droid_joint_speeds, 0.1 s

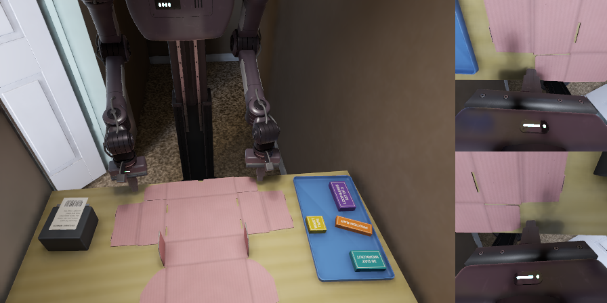R joints -28 4 -4 99 -5 -71 4, 281 -211 39, 0 0 -100, 11 -99 0, 0. L joints -28 -4 1 99 10 -71 -17, 280 224 39, 0 0 -100, -10 -100 0, 0. Torso joints 937. Base. Camera 954 27 824, -72 9 -69, 11 99 1

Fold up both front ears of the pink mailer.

[0.12, 0.03, -0.16, -0.28, 0.11, 0.16, 0.05, 1.00, 0.09, -0.05, 0.14, -0.28, -0.11, 0.20, -0.02, 1.00, 0.000, 0.000, 0.000, 0.00]
